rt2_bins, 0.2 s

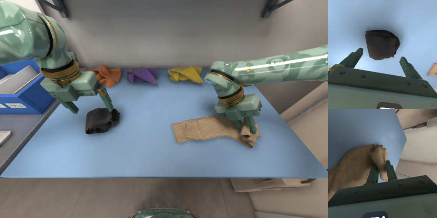R 426 -284 838, -44 -56 -70, -44 -54 71, 22. L 476 236 890, 0 -1 -100, 8 -100 1, 105. Base. Head 0 50. Camera 241 0 1166, 64 0 -77, 0 -100 0

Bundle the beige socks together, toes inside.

0 134 135 139 128 128 128 205 128 128 128 128 128 128 11 128 128 128 128 128
